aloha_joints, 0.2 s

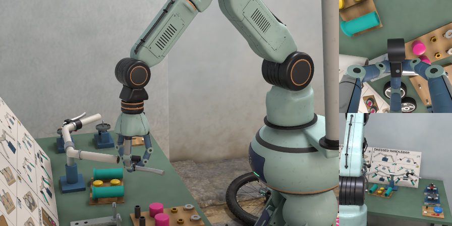R joints -21 30 99 0 41 -110, 481 197 145, 5 7 -100, -64 77 2, 18, tips 0 -16 146, 16 10 146, -14 9 145. Torso joints 289. Base. Camera 575 1472 733, -14 -93 -33, -99 16 -1
[-0.359, 0.520, 1.727, 0.008, 0.710, -1.916, 0.13, 0.000, -0.016, 0.146, 0.016, 0.010, 0.146, -0.014, 0.009, 0.145, 0.289, 0.000, 0.000, 0.000]

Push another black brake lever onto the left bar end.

[-0.355, 0.546, 1.646, 0.045, 0.749, -1.826, 0.02, 0.000, 0.000, 0.138, -0.005, -0.003, 0.133, 0.004, -0.003, 0.134, 0.289, 0.000, 0.000, 0.000]
